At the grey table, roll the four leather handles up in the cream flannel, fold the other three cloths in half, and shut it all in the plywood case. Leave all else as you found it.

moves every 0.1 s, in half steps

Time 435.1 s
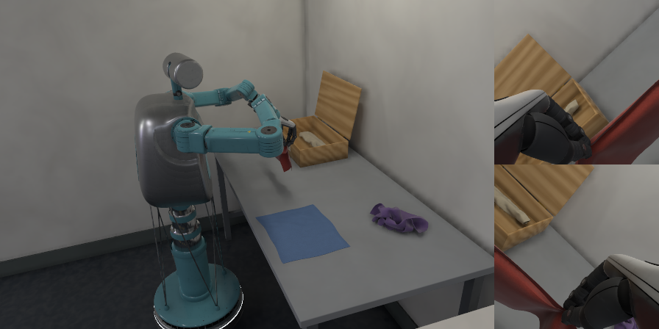C526 R526676655500600500596500527000t514538625i520551626m505552626e505638575 L510676709499600500404499472000t515461625i520453624m507450626e452651763

hold
hold
B501504500
B502514500
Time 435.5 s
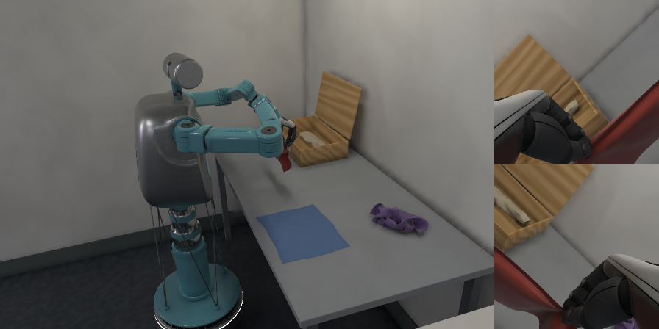C526 R526676655500600500596500527000t514538625i520551626m505552626e505638576 L510676710499600500404499472000t515461625i520453624m507450626e452651764

R499500502 B503528500
R498500506498500499500 B505541501
L498500506 B507550501
R500500503 B507554501
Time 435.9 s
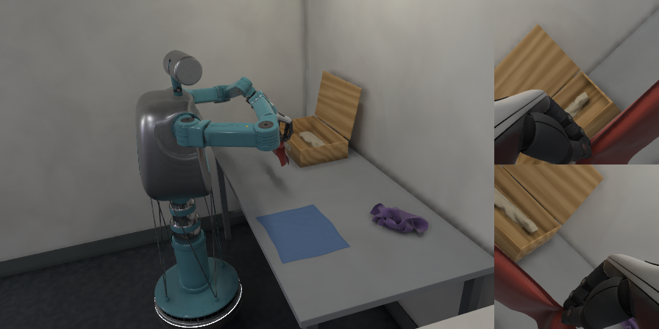C526 R523676672500600500596500527000t514538625i520551626m505552626e503638592 L507676727499600500404499472000t515461625i520453624m507450626e449651780

B506552501
B505544501
B504531500
B503516500
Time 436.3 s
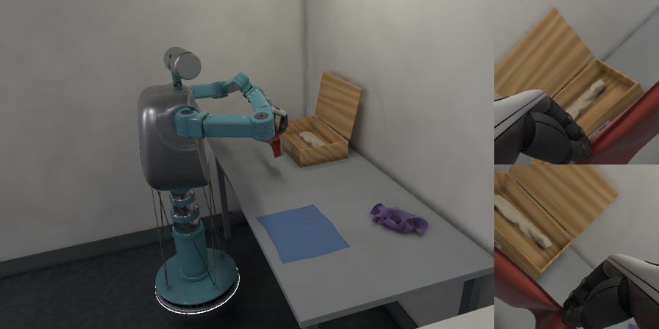C526 R520676693500600499596500527000t514538625i520551626m505552626e500638613 L504676748499600499404499472000t515461625i520453624m507450626e446651800

B502507500
B505512500
B510526500
B515540500
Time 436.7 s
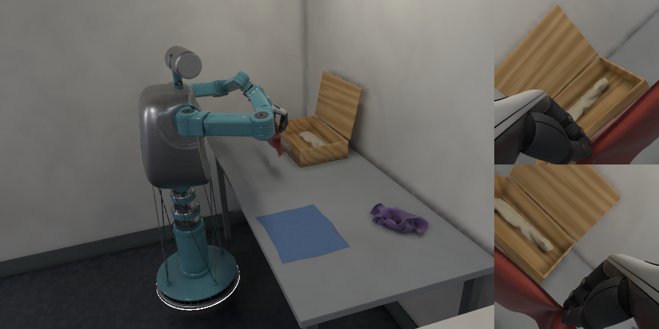C526 R521676698500600500596500527000t514538625i520551626m505552626e500638619 L505676753499600500404499472000t515461625i520453624m507450626e446651807

B518549500
B519553500
B519552500
B518547500
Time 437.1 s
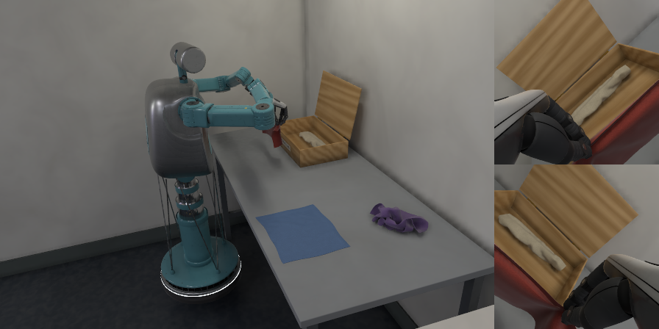C526 R522676723500600500596500527000t514538625i520551626m505552626e502638644 L507676778499600500404499472000t515461625i520453624m507450626e448651831

B514538500
B509525500
B504511500
hold
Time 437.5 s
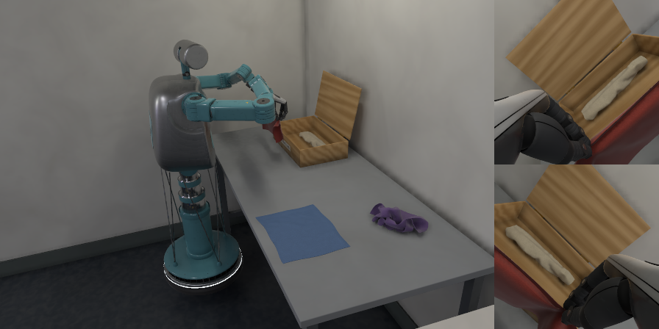C526 R523676737500600499596500527000t514538625i520551626m505552626e504638657 L508676792499600499404499472000t515461625i520453624m507450626e449651845

hold
hold
hold
hold
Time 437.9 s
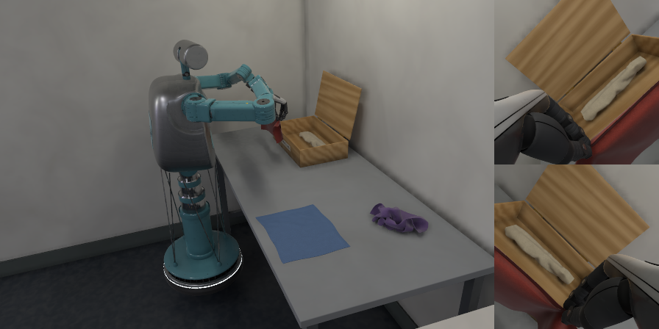C526 R524676736500600500596500527000t514538625i520551626m505552626e503638656 L508676791499600500404499472000t515461625i520453624m507450626e449651844

hold
hold
hold
hold
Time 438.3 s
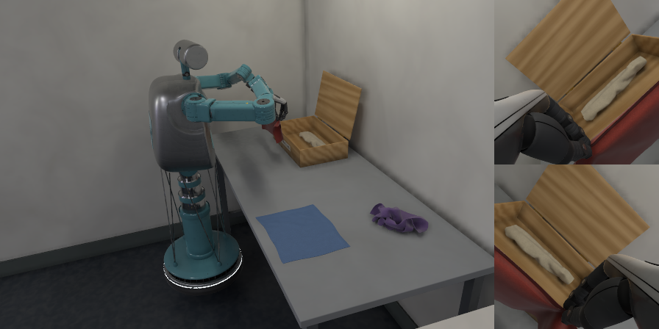C526 R524676736500600500596500527000t514538625i520551626m505552626e503638656 L508676791499600500404499472000t515461625i520453624m507450626e449651844

hold
hold
hold
hold
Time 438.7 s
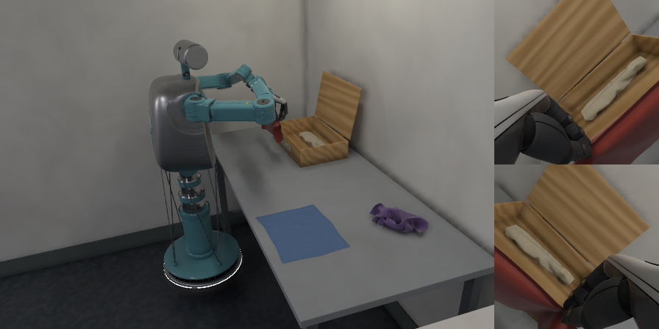C526 R524676736500600500596500527000t514538625i520551626m505552626e503638656 L508676791499600500404499472000t515461625i520453624m507450626e449651844

hold
hold
hold
hold
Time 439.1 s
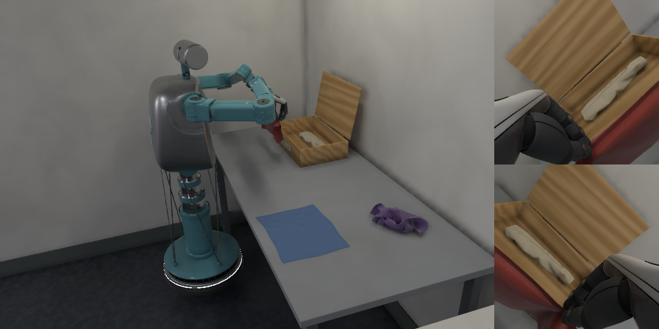C526 R524676736500600500596500527000t514538625i520551626m505552626e503638656 L508676791499600500404499472000t515461625i520453624m507450626e449651844

hold
hold
hold
hold
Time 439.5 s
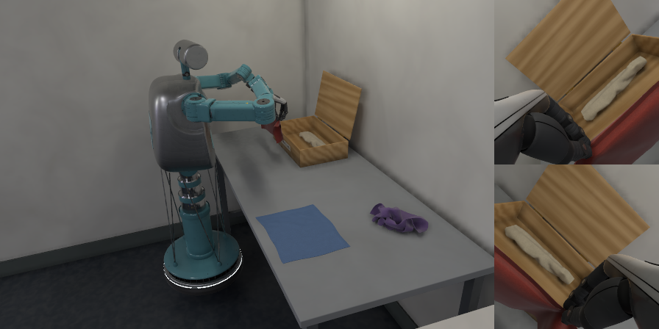C526 R524676736500600500596500527000t514538625i520551626m505552626e503638656 L508676791499600500404499472000t515461625i520453624m507450626e449651844

hold
hold
hold
hold
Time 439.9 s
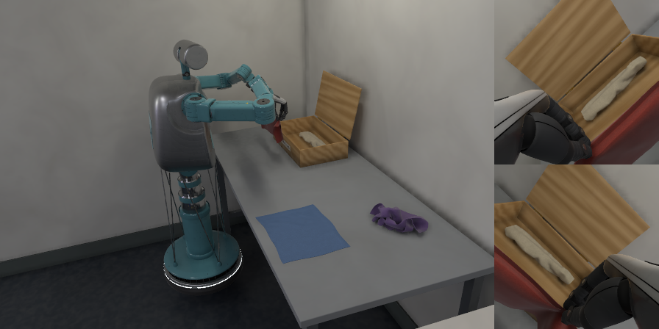C526 R524676736500600500596500527000t514538625i520551626m505552626e503638656 L508676791499600500404499472000t515461625i520453624m507450626e449651844

hold
hold
hold
hold
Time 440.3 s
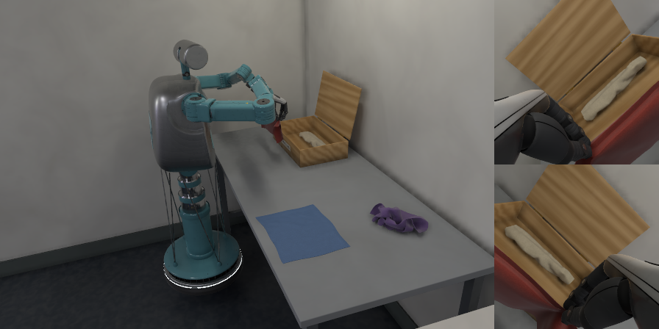C526 R524676736500600500596500527000t514538625i520551626m505552626e503638656 L508676791499600500404499472000t515461625i520453624m507450626e449651844

hold
hold
hold
hold
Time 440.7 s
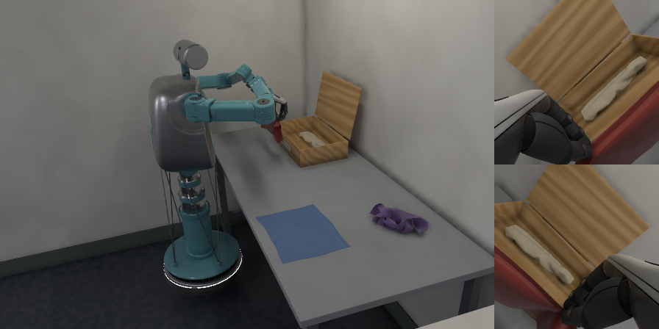C526 R524676736500600500596500527000t514538625i520551626m505552626e503638656 L508676791499600500404499472000t515461625i520453624m507450626e449651844

hold
hold
hold
hold
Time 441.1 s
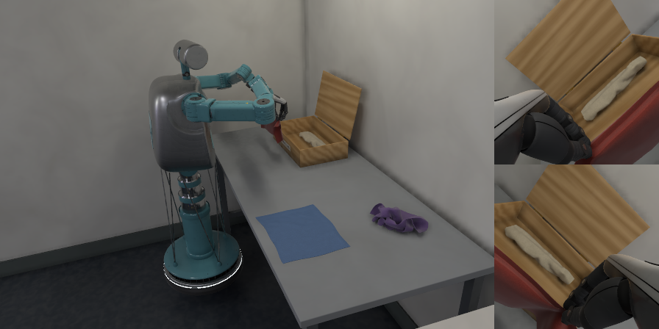C526 R524676736500600500596500527000t514538625i520551626m505552626e503638656 L508676791499600500404499472000t515461625i520453624m507450626e449651844

hold
hold
hold
hold
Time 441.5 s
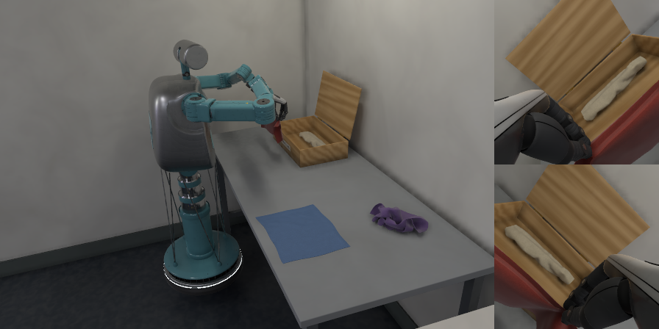C526 R524676736500600500596500527000t514538625i520551626m505552626e503638656 L508676791499600500404499472000t516461625i520453624m507450626e449651844

hold
hold
hold
hold
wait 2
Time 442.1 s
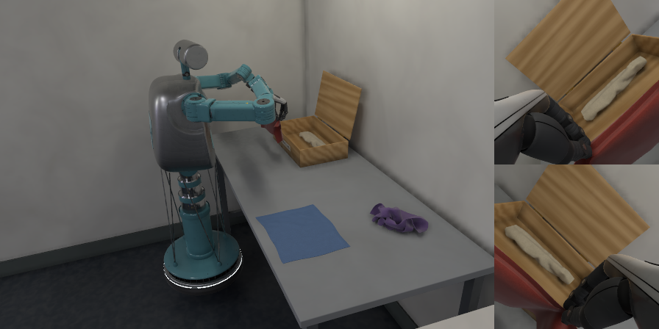C526 R524676736500600500596500527000t514538625i520551626m505552626e503638656 L508676791499600500404499472000t516461625i520453624m507450626e449651844

hold
hold
hold
hold
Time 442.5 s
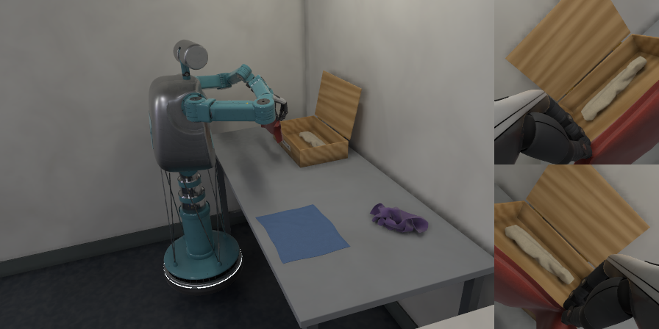C526 R524676736500600500596500527000t514538625i520551626m505552626e503638656 L508676791499600500404499472000t516461625i520453624m507450626e449651844

hold
hold
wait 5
R513500502 L513500502
R528498506 L528500506
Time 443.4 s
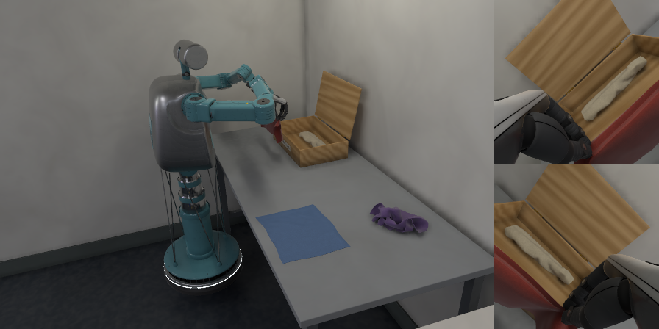C526 R524676736500600500596500528000t514538625i520551626m505552626e503638657 L509676791499600500404499472000t516461625i520453624m507450626e450651844

R541498508 L541498508501500498500
R549498512501500498500 L549498512
R552498511 L552498511501502498500
R552498511 L552498511500502497500
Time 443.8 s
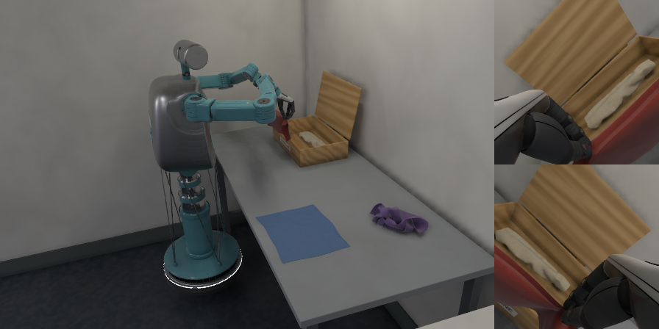C526 R534676738501600500596500527000t514538625i520551626m505552626e504638659 L519676793500600500404500472000t516461625i520453624m507450626e452651841

R552502511501500498500 L552502511501500496500
R552506511 L550506513
R549516512 L549516512
R544526511501500498500e502506517 L546526512
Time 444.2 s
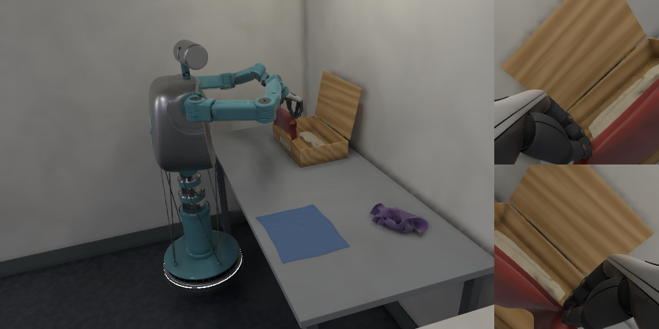C526 R545677741501600500596499527000t514538625i520551626m505552626e505640663 L529677795501600500404501472000t516461625i520453624m507450626e455651838

R533538510 L533538510
R522544507 L521546506
R509552502 L510550503
R503554500501500498500 L502554501500500497500e489522504
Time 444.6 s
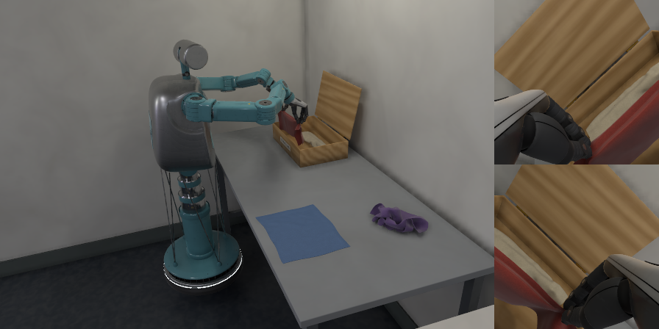C526 R550687743501600500596499527000t514538625i520551626m505552626e505643665 L535686797501600501404501473000t515461625i520453624m507450626e455655836

R498554499 L497554500
R496554499500500497500 L496554499501500498500
R498554499 L499554502501500498500
R503552500501500498500 L503554502
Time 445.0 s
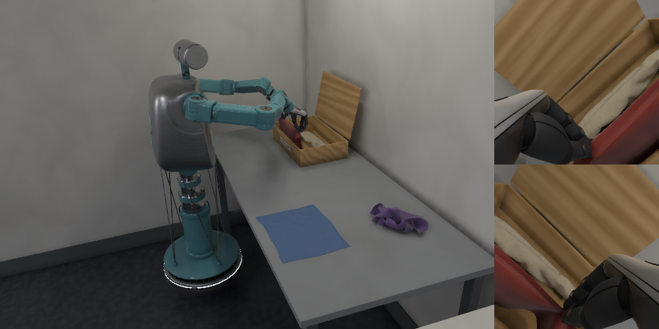C526 R550698742503600500596497527000t514538625i520551626m505552626e504649665 L534698797503600501404503473000t515461625i520454624m507450626e453660837

R512550504 L512552504
R522548507e499516514 L521548506
R531544508 L530544507501500498500
R534540508501500498500 L534540511
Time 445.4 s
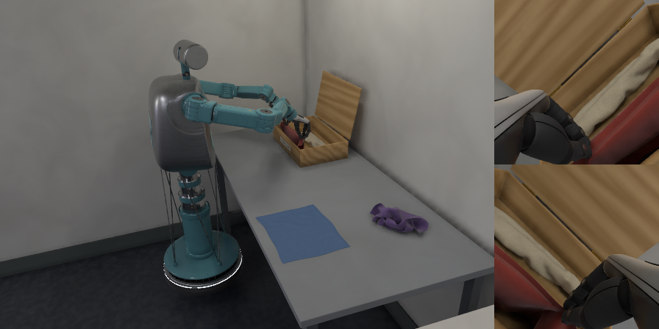C526 R554708744503600501596497527000t514538625i520551626m505552626e504654668 L539708798503600501404503472000t515461625i520454624m507450626e454664834

R536538509 L537536510500500497500
R537536510500500497500 L537536510
R537536510500500497500 L537536510
R537538510 L536538512501500498500
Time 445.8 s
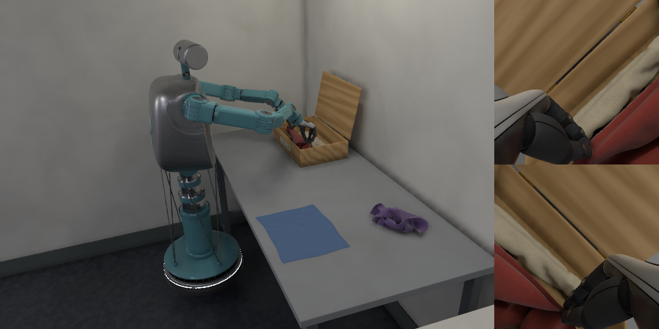C526 R562716746504600501596496527000t514538625i520551626m505552626e503657674 L546716800504600501404504472000t515461625i520454624m507450626e456666828

R538536509501500498500 L539536512
R537536510 L539536512
R539536512 L540536510
R539534512 L537534510
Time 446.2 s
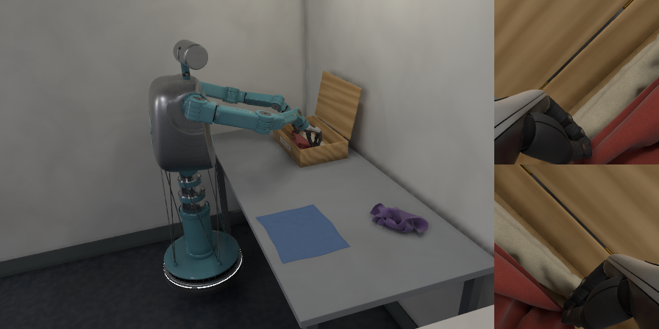C526 R570724748504600501596496527000t514538625i520551626m505552626e501661684 L555724803504600501404504472000t515461625i520454624m507450626e461667820

R530528507 L528526509
R519518504 L519516504
R510508503 L510508503
L503502502501500498500
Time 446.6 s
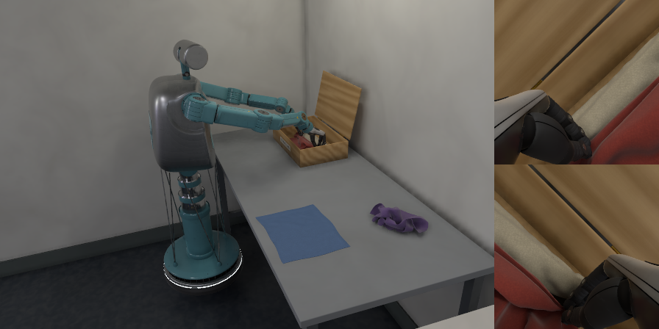C526 R575728749504600501596496527000t514538625i520551626m505552626e499662692 L559728804504600501404504472000t515461625i520454624m507450626e464667812

hold
hold
hold
hold
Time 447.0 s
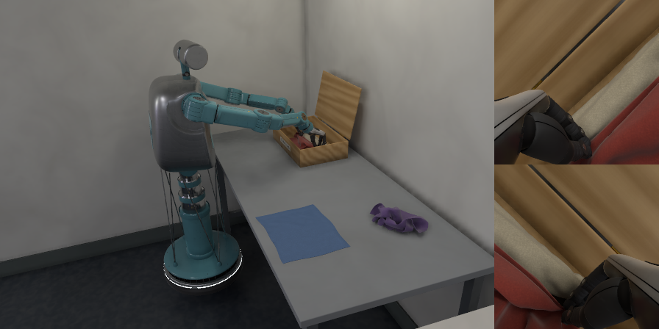C526 R575728750504600501596495527000t514538625i520551626m505552626e499662692 L559728804505600502404505473000t515461625i520454624m507450626e463667813

hold
L501500498
R500500497
hold
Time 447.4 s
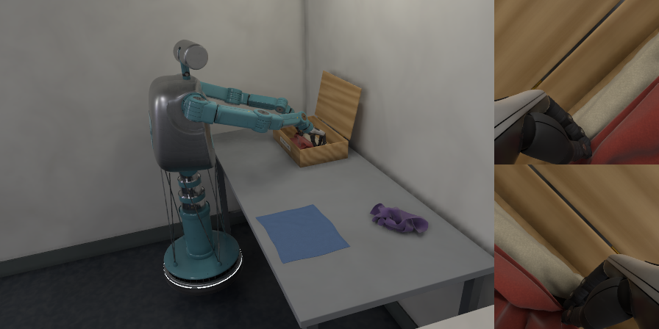C526 R575728749505600501596495527000t514538625i520551626m505552626e499662692 L559728804505600502404505473000t515461625i520454624m507450626e464667812

hold
hold
hold
hold
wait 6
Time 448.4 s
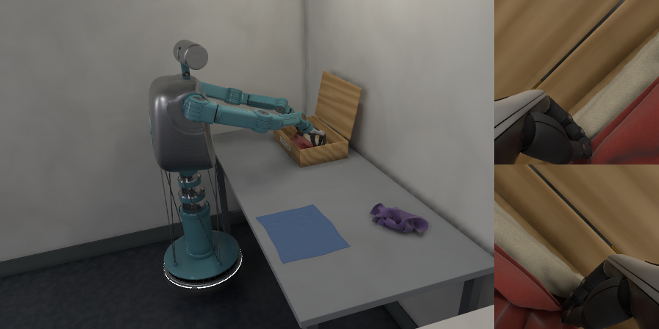C526 R575728749505600501596495527000t514538625i520551626m505552626e499662691 L559728804505600502404505473000t515461625i520454624m507450626e464667812

hold
hold
hold
hold
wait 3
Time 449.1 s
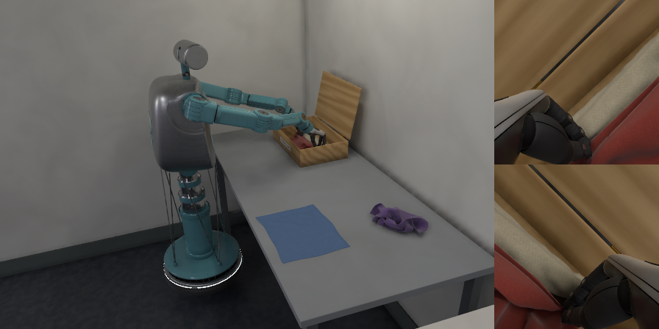C526 R575728749505600501596495527000t514538625i520551626m505552626e499662691 L559728804505600502404505473000t515461625i520454624m507450626e464667812

hold
hold
hold
hold
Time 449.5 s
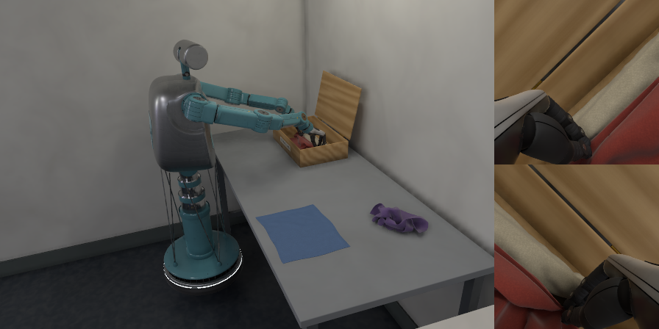C526 R575728749505600501596495527000t514538625i520551626m505552626e499662691 L559728804505600502404505473000t515461625i520454624m507450626e464667812

hold
hold
hold
hold
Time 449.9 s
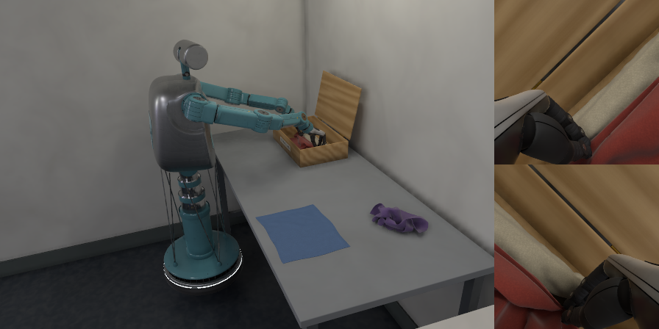C526 R575728749505600501596495527000t514538625i520551626m505552626e499662691 L559728804505600502404505473000t515461625i520454624m507450626e464667812

hold
hold
R502500501t504529487i499484492m500491495 L500502500t503472487i499511494m498509494
R503502502499500502500t502513494i500497497m499501497 L502502501499500502500t501488494i500498499m497499497
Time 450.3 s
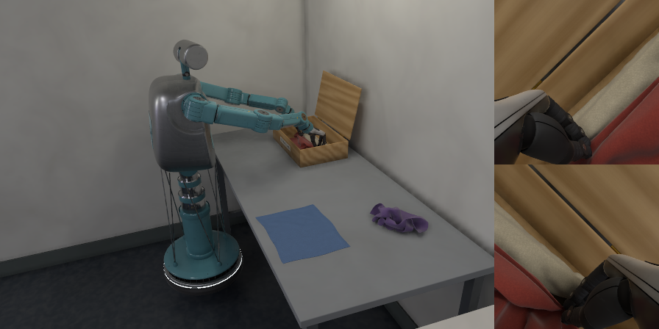C526 R575729749505600501596495527000t514538625i521551626m505552626e499662692 L559729804505600502404505473000t515461625i521454624m507449626e464667812

R503502502t501496498i501513501m499511499 L502502501498500503500t500505498i501486501m498489499
R502502501499500504500t500490499i500515500m499513499 L504502501498500503500t500512500i501483502m498486500
R503502500499500504500t500487500i500514500m500513501 L504504501499500504500t500515501i500482502m499487501
R504502501499500504500t500491501i500506500m500507501 Lt500509501i500491501
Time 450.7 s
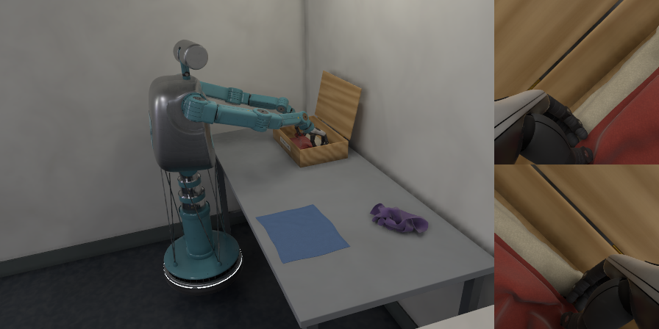C526 R575729749502600501596498527018t515531624i521565625m504564625e499662695 L560729804502600500404502473016t515469624i522437625m504438625e465666809

R504502501t500497501i500501500 L503502502500500503500i499497500m499494501
R503502502499500502500 L503504502499500504500
R503502502499500502500t500501500
Lm500497501
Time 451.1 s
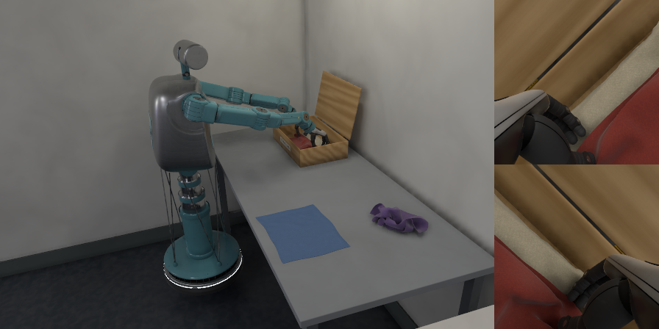C526 R576729750500600500596500527023t515528625i521566625m504567625e498661699 L560729804500600500404500473024t515472624i521434625m504433625e466664806

Rm500499500 Lm501500500
Lm501502500
hold
Lm500502500
hold
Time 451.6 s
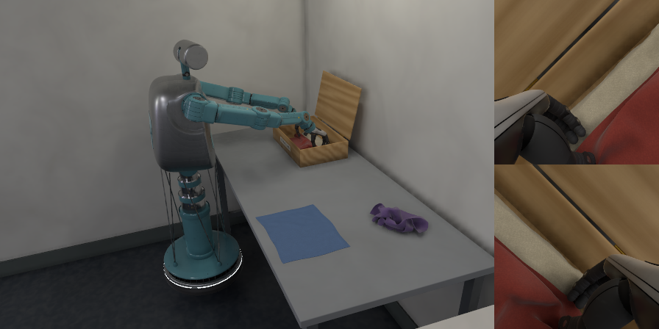C526 R576729750500600500596500527022t515529624i521566625m504566625e498661699 L560729804500600500404500473023t515472624i521434625m504434625e466664806

L500498500
R498490499 L500490500
R496480499 L497480500
R495472496 L493472500
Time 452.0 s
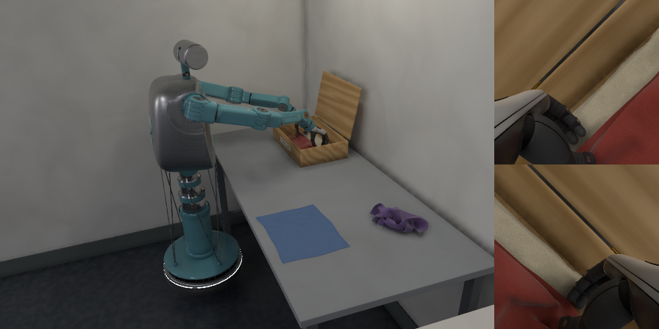C526 R575727750500600500596500527022t515529624i521566625m504566625e499661697 L560727804500600500404500473023t515472624i521434625m504435625e466664808

R491468496 L490468497
R482468494 L484470495e488494543
R476474492e515484454 L478476493
R479484494 L479484494
